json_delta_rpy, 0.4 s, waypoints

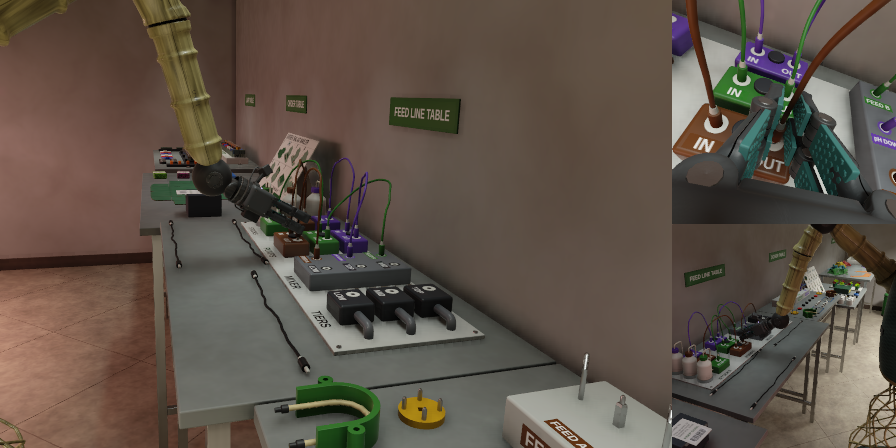R 846 -152 92, 86 -17 -48, -19 -98 1, 12. Camera 215 -1279 378, 54 82 -22, 84 -54 4

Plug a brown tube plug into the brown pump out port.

{"arm": {"position": {"x": -1.4, "y": 0.2, "z": -2.5}, "rotation": {"roll": 0.2, "pitch": 0.5, "yaw": 0.0}, "grip": 0.09}}
